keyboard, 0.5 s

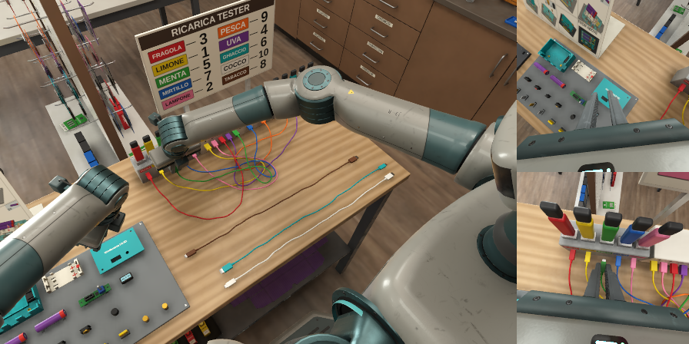R -242 822 630, -22 92 32, 82 0 57, 11. L -366 739 353, -38 92 8, 17 -1 99, 23. Base. Camera 876, 1 80 60, 100 -1 0

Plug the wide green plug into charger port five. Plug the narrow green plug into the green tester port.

R> x11
